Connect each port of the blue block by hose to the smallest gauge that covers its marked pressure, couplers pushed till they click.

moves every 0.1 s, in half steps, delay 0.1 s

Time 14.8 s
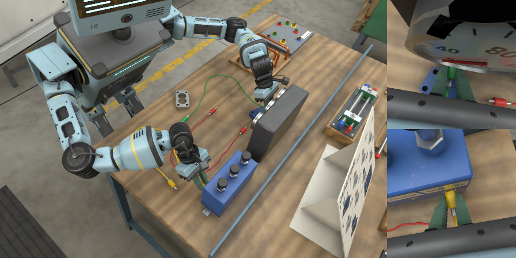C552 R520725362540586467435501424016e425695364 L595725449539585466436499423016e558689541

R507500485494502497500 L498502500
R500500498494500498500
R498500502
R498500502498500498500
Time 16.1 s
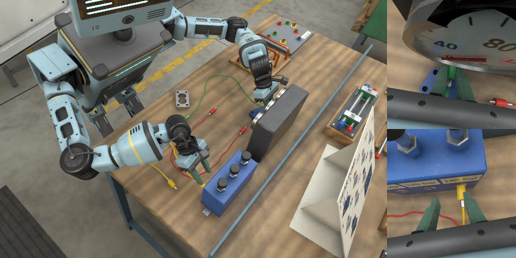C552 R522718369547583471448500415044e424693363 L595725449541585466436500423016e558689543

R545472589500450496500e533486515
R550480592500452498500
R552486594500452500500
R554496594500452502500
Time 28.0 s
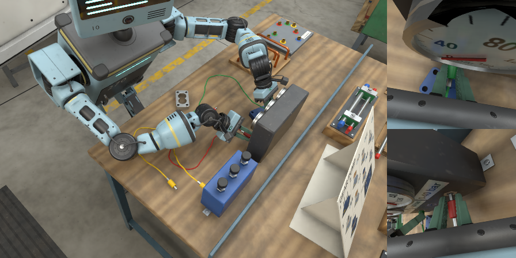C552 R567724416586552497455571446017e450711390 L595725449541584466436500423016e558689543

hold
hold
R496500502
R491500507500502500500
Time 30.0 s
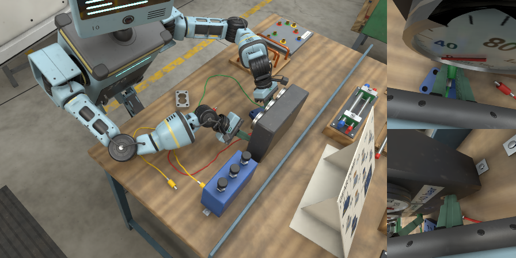C552 R567724414585552494453571448000e449712389 L595725449541584466436500423016e558689543

R512502473498504500500
R514504471
hold
R514504471
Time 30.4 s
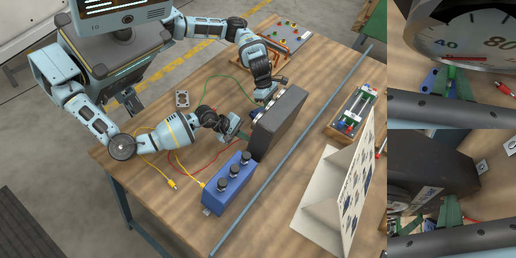C552 R567724414585553496453571447000e450712389 L595725449541584465436500423016e558689543

hold
R510502481498504498500
R503498508498500498500e504496502
R498496528498498498500e502498504
R496496528
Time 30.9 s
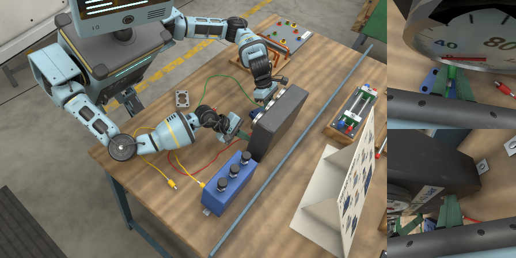C552 R567724415585552496454571447000e450711389 L595725449541584466436500423016e558689543

hold
hold
R500500500
R500500502500496502536
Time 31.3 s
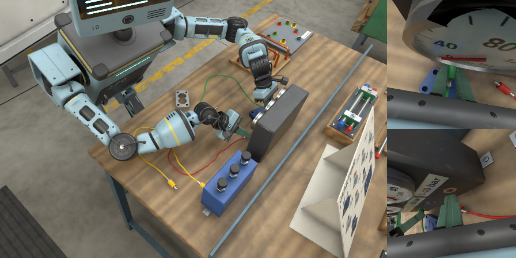C552 R566724417585552496454571446000e450711390 L595725449541584466436500423016e558689543

R496500504498492504500
R491500507495486510500
R485502513492476521500
R481502514488466527500
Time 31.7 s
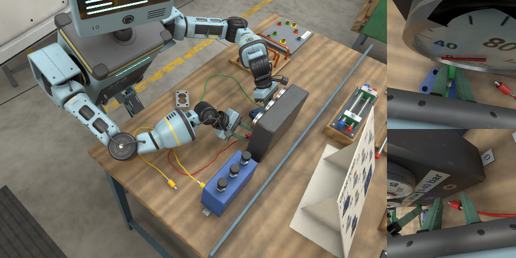C552 R565724419582557502455567440036e450710389 L595725449541584466436500423016e558689543

R479502512486462529500
R477502510482460528500
R477502510478460526500
R478502506476460524500
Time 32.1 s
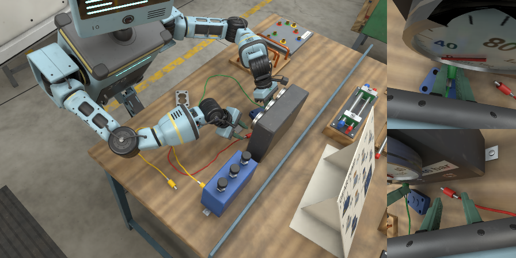C552 R560725422566574515463549421036e452701387 L595725449541584466436500423016e558689543

R480504502474460520500
R484508495469460517500
R487512493467460515500e517468515
R491516491469460511500e515472513
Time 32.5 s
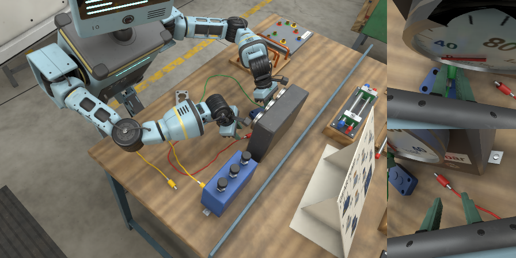C552 R556727421548586514488523403036e457692391 L595725449541584466436500423016e558689543

R495522488469462509500
R499526488472466504500
R501532490480476502500
R501534492488484501500
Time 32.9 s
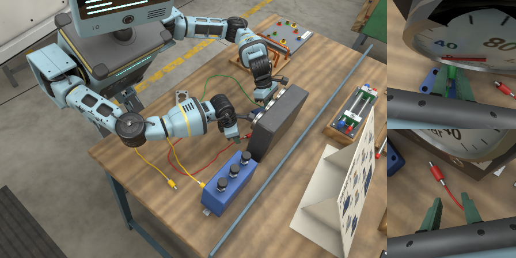C552 R556732419542590508512503401036e458690393 L595725449541584466436500423016e558689543

R502526496494492500500
R502516498498498500464
hold
hold
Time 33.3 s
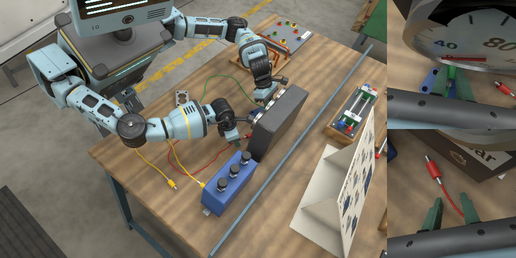C552 R556736419542591508516501401018e459692394 L595725449541584466436500423016e558689543

hold
hold
hold
R500506496
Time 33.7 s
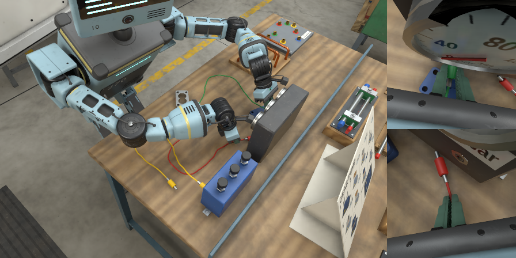C552 R556736419542591508516501401003e459692394 L595725449541584466436500423016e558689543

R494502500498504500500
R485500509498508500500
R472496524500516500500
R463494537502526500500
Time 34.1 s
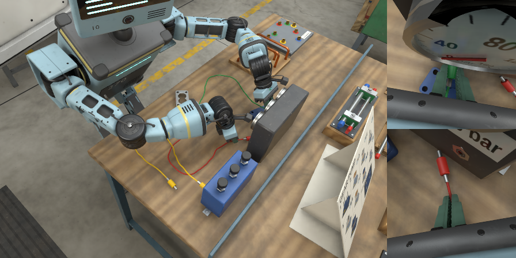C552 R553735422543590504510500400003e457692392 L595725449541584466436500423016e557689543

R457496544500536500500
R458500548500542500500e504492502
R460500547500542502500e509496511
R463500541500536502500e509500513
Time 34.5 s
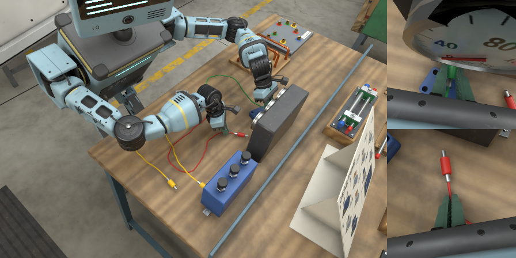C552 R545735430542590493484500401003e457692391 L595725449541584466436500423016e558689543

R472500530500526500500
R483500517500516500500
R493500509500508500500
hold
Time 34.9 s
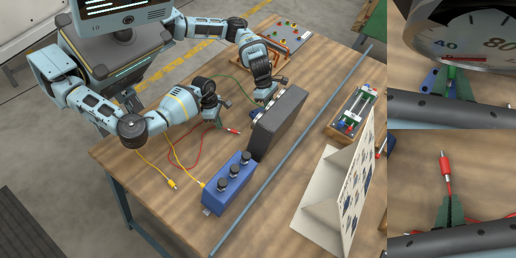C552 R539734436540590486468500405003e458692393 L595725449541584466436500423016e558689543

hold
R500498500500498500531
R498494502500496500500
R497482506502486500500
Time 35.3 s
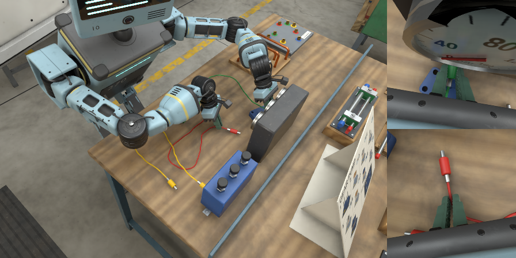C552 R539734436541590486468500405021e458692393 L595725449541584466436500423016e558689543

R495470510502472498500
R493462517502458496500
R494460525502448496500
R492462531502444496500e489486483
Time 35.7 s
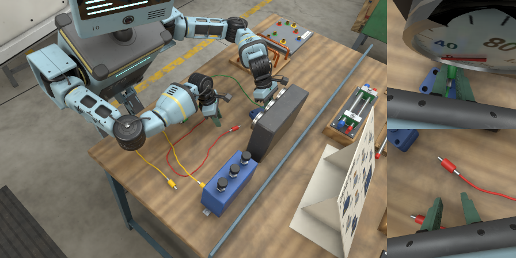C552 R538727439545590498492501400034e457690390 L595725449541584466436500423016e558689543

R491466533502444496500e489488485
R489470535504444496500e491496489
R487474537504444496500e493498491
R487482537504444496500
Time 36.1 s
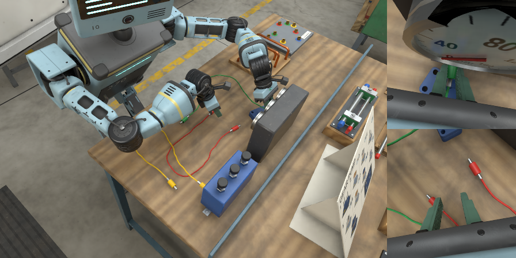C552 R536720446544588518534502406034e454688387 L595725449541584466436500423016e558689543

R489490535502444494500
R488500531502448494500
R488510527504454496500
R492512519502466496500
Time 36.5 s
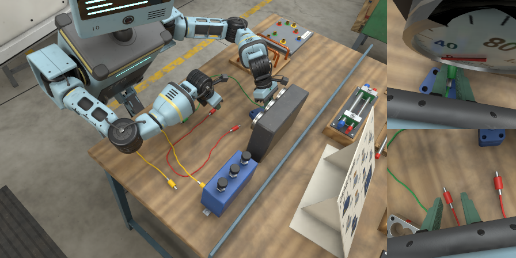C552 R533719454536585538571501430034e454691387 L595725449541584466436500423016e558689543

R493512513502478498500
R497508506
R498502502500498500500
R500500500
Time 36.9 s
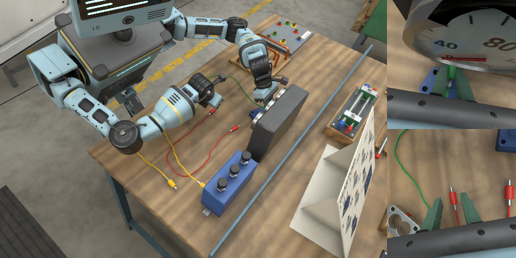C552 R532721456533585542578501437034e454693387 L595725449541584466436500423016e558689543

hold
R500502500
R500508502
R502518504
R504532506
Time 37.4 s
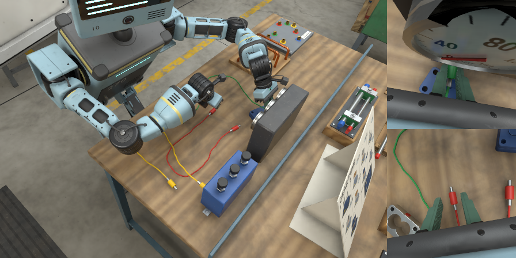C552 R532721456533585542578501437034e454694387 L595725449541584466436500423016e558689543

R504544506500502500500
R504550506
R502548504e496518502
R502536502
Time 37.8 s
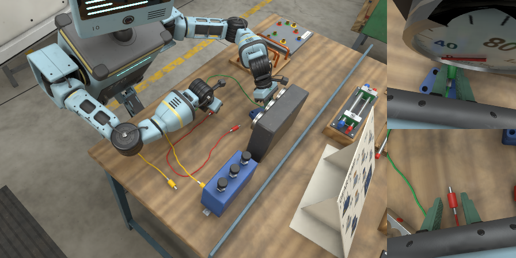C552 R533732458533585541577501437034e454699389 L595725449541584466436500423016e558689543

R500524500498500498466
R500512500
hold
hold
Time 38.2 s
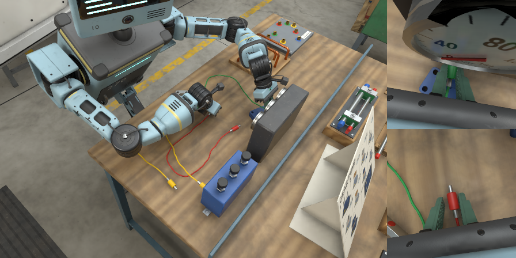C552 R532735458533585541578500437019e453700389 L595725449541584466436500423016e558689543

R504508496500502500500
R503496492500508500500
R505482484500514502500
R506462471502528500500
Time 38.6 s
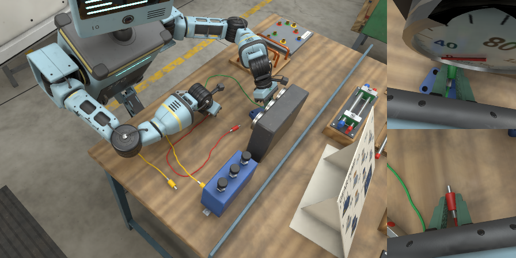C552 R533735457534585541576500435016e453700388 L595725449541584466436500423016e558689543

R505452457502542500500
R503454438502550500500
R500460424502552500500
R497470412500554500500
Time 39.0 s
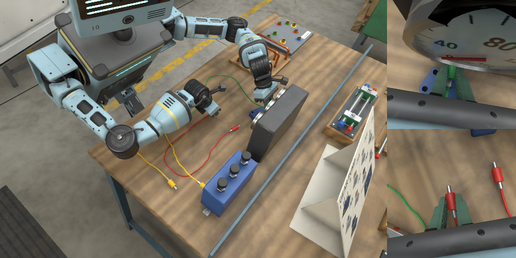C552 R534726448544584531555502416016e450696384 L595725449541584466436500423016e558689543

R496478406500556500500
R496486404500556500500
R496490406498556500500
R497494410498558500500e485482483
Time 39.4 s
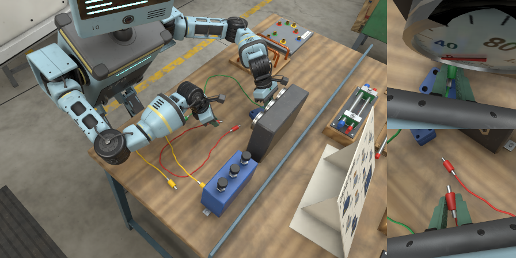C552 R534721428553584511516502401016e444693377 L595725449541584466436500423016e558689543

R497498414498558500500
R497504418498558502500
R497506420498560502500
R502510426498558502500
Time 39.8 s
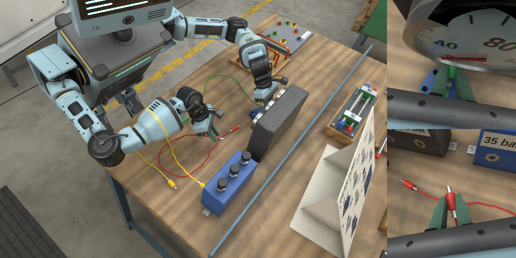C552 R533721406551585483467501406016e442690374 L595725449541584466436500423016e558689543

R504512431498552500500
R506512447498538500500
R507510465498522500500
R505506484500510500500
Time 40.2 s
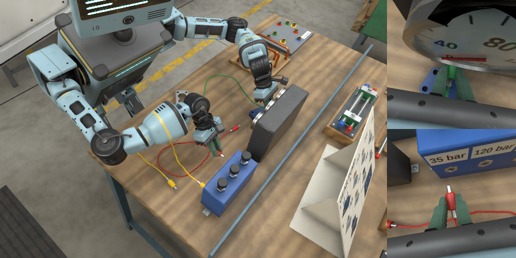C552 R534723393541585467437500422016e444690376 L595725449541584466436500423016e558689543

R502502494
R500500500500500500500
hold
hold
hold
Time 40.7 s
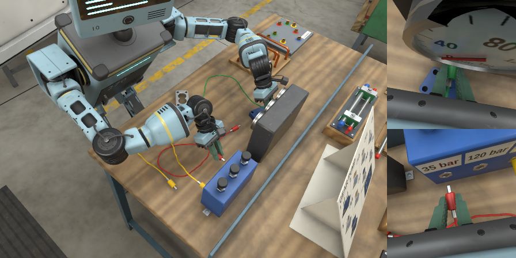C552 R535724392540585466435500424016e444691376 L595725449541584466436500423016e558689543

R506500496
R511502493
R515502491
R515502489e504490504
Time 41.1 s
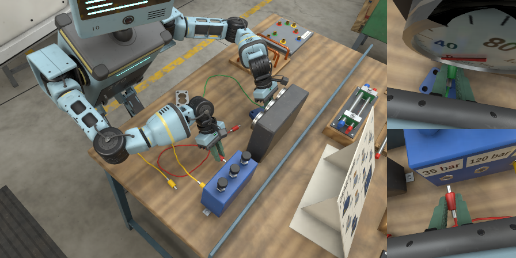C552 R537724391540585466435500424016e445690377 L595725449541584466436500423016e558689543

R513500487e508490505
R511500489
R511502491
R511500489
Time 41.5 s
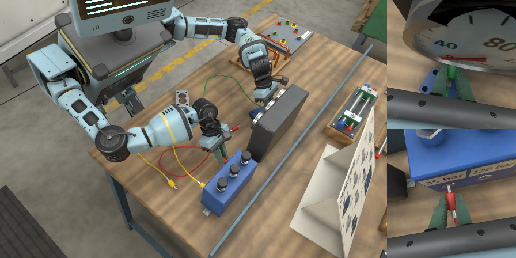C552 R540725388540585466435500424016e447689378 L595725449541584466436500423016e558689543

R513498483
R514498479500502498500
R518498472
R517498468496504496500
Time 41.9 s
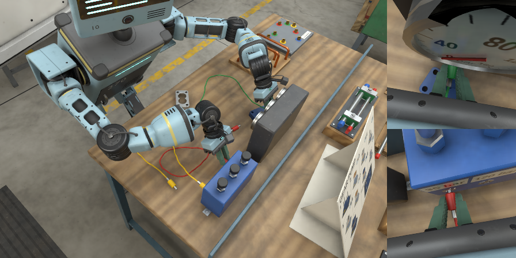C552 R541725387539586468435500424016e447689379 L595725449541584466436500423016e558689543

R519500462
R521500460493504493500
R519500460
hold
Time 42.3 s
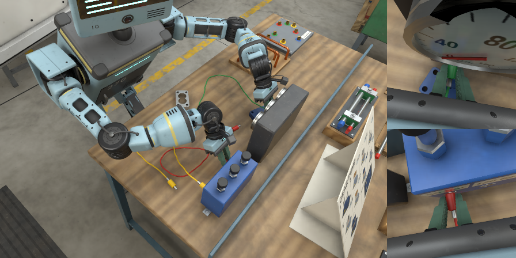C552 R542725386538587468435500424016e448689380 L595725449541584465436500423016e558689543

hold
R513498469
R507498485494502495500
R498498500496500496500
R496496504
hold
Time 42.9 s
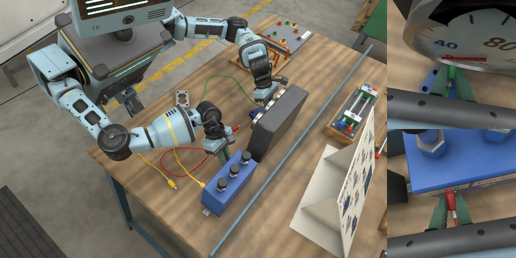C552 R542725386539586467435500424016e448690379 L595725449541584466436500423016e558689543

R498496504
hold
R496496504498500500518 L498500500500502502518
R496494504 L498500500500500502500
R492488503500500500500 L496494502500498500500
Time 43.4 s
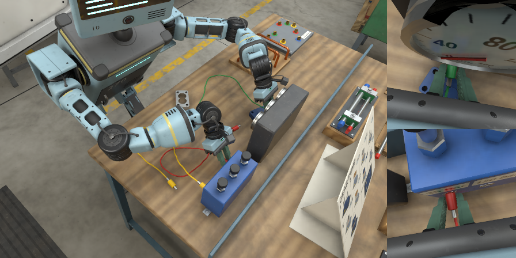C552 R542724387540585466435500424034e448689379 L595725449540585466436499423034e558689543

R478478496502500502500 L490480503502490496500
R459466485504500504500e469478470 L482468501503478494500
R437458467504498506500 L470462500505466492500
R420458450505498508500 L464460499507456489500
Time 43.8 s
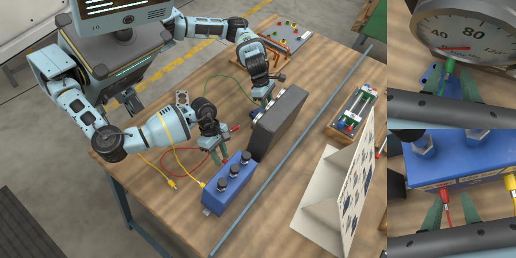C552 R535719384538586468436500423034e444687376 L592720450547584472446502416034e558687541

R411466437507500507500 L459464495509450489500
R410474429506500505500 L459470493509448489500
R409482423504500504500e414494453 L459476493509448489500e495476416
R411486421502500504500e408494459 L459480491509448491500e491462416
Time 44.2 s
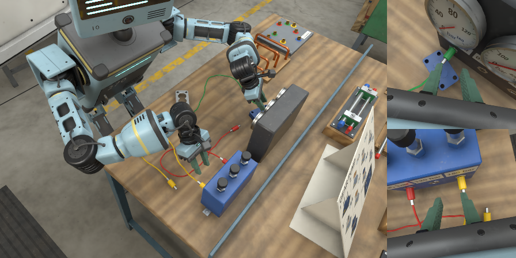C552 R516712370535589471436500423034e429685365 L583713449559581497480511403034e559685528

R411486421e409496467 L459482489509450493500e487446419
R411488421502498502500e410498473 L457488487510450495500e477422420
R413488421e449500484 L455494486508448495500e467410420
R413490419e412500485 L450496482504446498500e461422421
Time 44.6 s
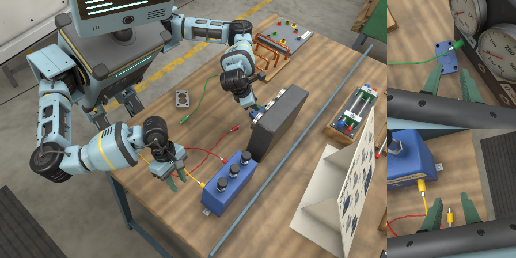C552 R497709352533590472437500423034e408684357 L573710446559577526519518403034e556673510

R411494419502500500500e407494490 L448506476496448500500e464458429
R411492419e413494495 L445518470488454503500e471482442
R416500425e422500500 L449536466478466504500e481490465
R420502432 L457546465470476504500e489488485
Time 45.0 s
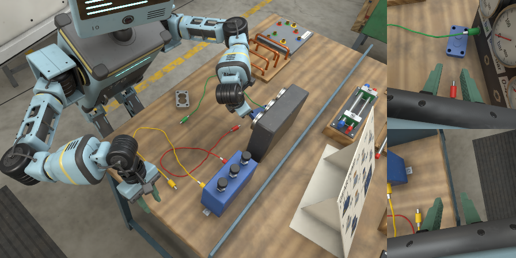C552 R475707332533590473437500422034e385684355 L561713439545580540554511417034e547661493

R440504451 L468542475474488502500e493488493
R463504469 L481532484484496501500e494486497
R483502485 L491518493
R496500494 L498506498498500500500
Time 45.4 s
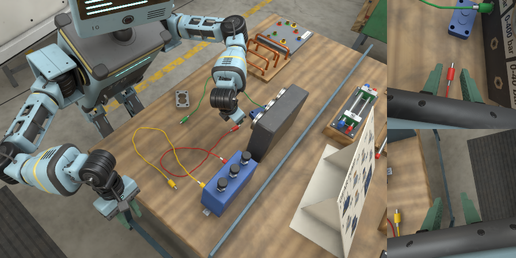C552 R466708324533591473437500423034e377684356 L556720435542585532559501419034e546658492

hold
hold
L502508498
L502518496
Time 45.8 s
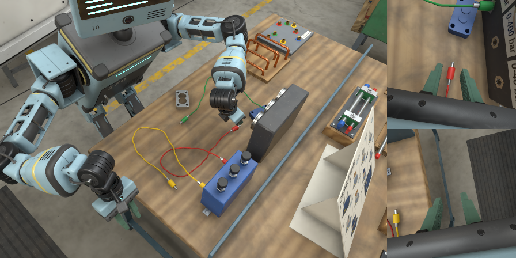C552 R466708324533591473437500423034e377684355 L556721435542585532559501419034e546659492

L502532496
L500544496
L500550496
L500548496
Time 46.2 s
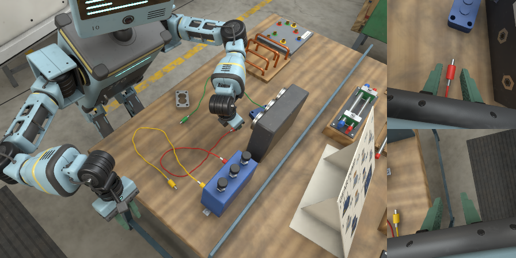C552 R466708324533591473437500423034e377684355 L556730434542585532559501419034e547664490

L500536498
L500524498498500500466
hold
hold
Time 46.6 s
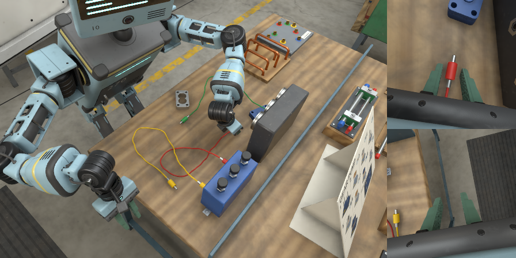C552 R466708324533590473437500423034e377684355 L556735433543585531559500419018e547667489

L500506502
hold
L502500502500506500500e500492502
L502492500500516500500e500484506
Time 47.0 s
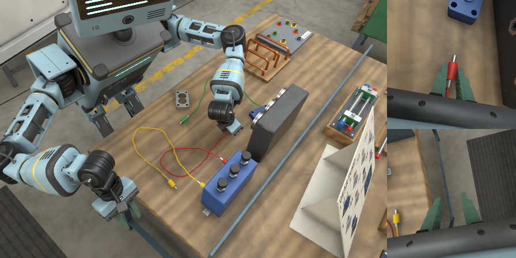C552 R466708324533591473437500423034e377684355 L556735433543585531559500419016e547667489

L504480496500530502500
L503472494500542502500
L507466489498550502500
L505472488498556502500
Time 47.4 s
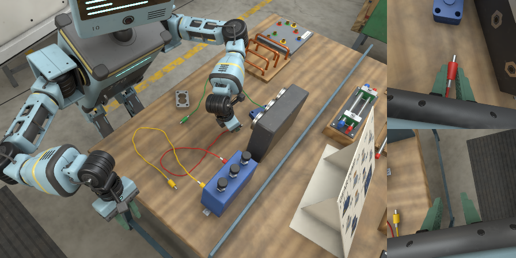C552 R466708324533590473437500423034e377685355 L557730432549586516531500405016e549662495

L507474483498556502500e511478539
L507478481498556502500e511484537
L507482481500556500500e511488537
L507488483500556500500e511492537
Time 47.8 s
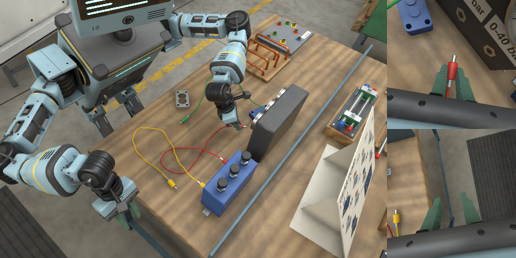C552 R466708324533591473437500423034e377684355 L558725429551586496494499400016e551659501

L505492484500556500500
L505494484498554498500
L507498483498550498500
L507500483498546498500
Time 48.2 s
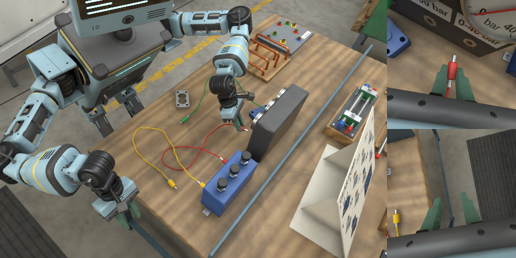C552 R466708324533591473437500423034e377684355 L560723424545585474450499413016e554660512

L507502487498534498500
L505504490500520498500
L503502494500508500500
L502500498500502500500
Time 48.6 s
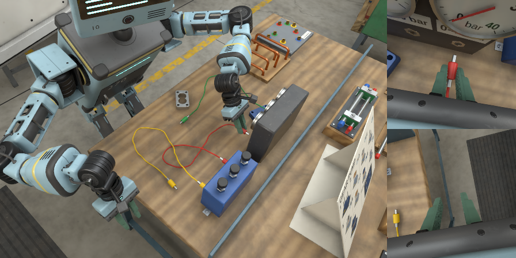C552 R466708324533591473437500423034e377684355 L561724422541585466436500423016e555661514

hold
hold
L504500496e498496494
L509502489e497496492
L513502485e497498488
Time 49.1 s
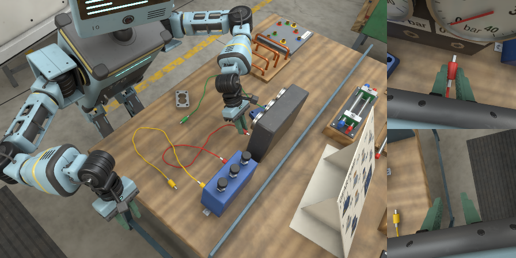C552 R466708324533591473437500423034e377684355 L562724422541585466436500423016e555661514

L515502485
L513502487
L511500489
L511500491500502500500
